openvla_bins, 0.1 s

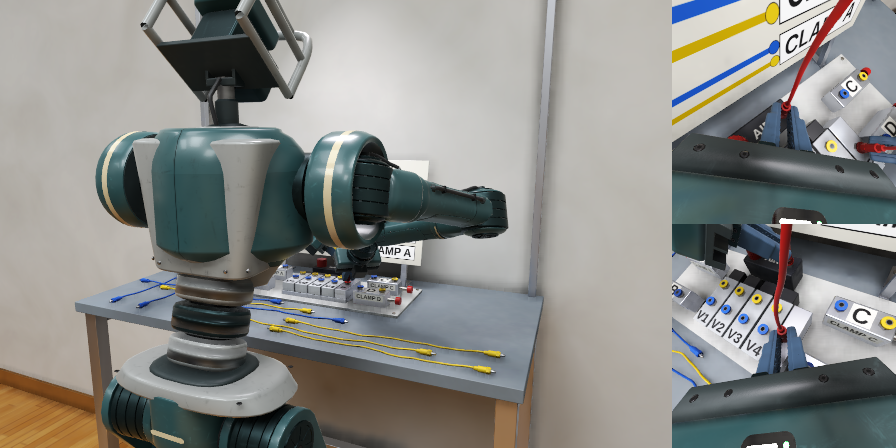R 34 138 1362, -19 52 83, 97 -5 25, 10. L 15 104 1497, 71 63 31, 26 18 -95, 10. Base. Camera 462, -1 -98 -19

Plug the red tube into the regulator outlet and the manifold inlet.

128 127 128 128 128 128 0 128 128 128 128 128 128 0 128 128 128
